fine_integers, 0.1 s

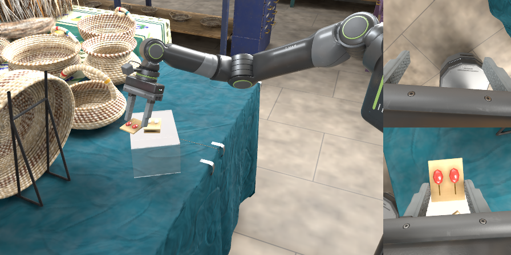R 657 -453 1063, 37 27 -89, 59 -80 0, 51. L 641 234 953, 0 0 -100, 0 -100 0, 110. Camera 852 461 1673, -31 -76 -57, -93 37 1
65746,-45280,106312,-27701,-9128,-6802,5115,64127,23368,95282,-31401,-12,34,11000

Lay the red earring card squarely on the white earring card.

63729,-47277,106173,-26681,-11196,-6458,4600,64130,23408,95272,-31393,-11,41,11000
